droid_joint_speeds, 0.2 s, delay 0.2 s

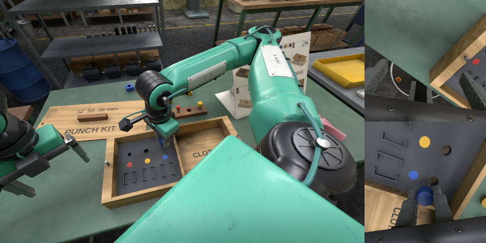R joints 94 57 -93 141 -89 88 -7, 366 -210 892, -1 0 -100, 100 1 -1, 23. L joints 93 28 -80 122 98 -98 96, 421 52 967, 0 0 -100, 0 -100 0, 110. Torso joints 538. Base. Head -44 49. Camera 112 -55 1326, 48 -45 -75, -69 -73 0

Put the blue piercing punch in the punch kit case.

[-0.01, 0.00, -0.01, 0.00, -0.01, 0.00, -0.01, 1.00, 0.00, 0.00, 0.00, 0.00, 0.00, 0.00, 0.00, 0.00, 0.000, 0.000, 0.000, 0.00, 0.00, 0.00]
